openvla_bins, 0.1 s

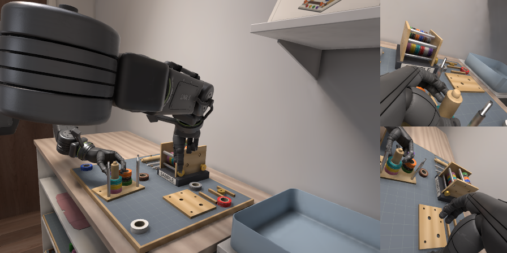R -26 90 621, -6 98 19, -8 -20 98, 53, tips 12 6 105, 20 72 105, 6 72 105, -8 34 55, -18 33 50. L -239 140 797, 53 61 -60, -79 9 -60, 33, tips 13 -16 105, 20 -62 105, 5 -62 106, -8 -34 55, -18 -33 50. Base. Camera 401, 6 -98 -20

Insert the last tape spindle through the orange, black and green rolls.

128 128 128 128 128 128 169 128 128 128 128 128 128 128 128 128 128 128 128 128 128 128 127 127 129 128 128 128 105 128 128 128 128 128 128 128 128 128 128 128 128 128 128 128 128 128 128
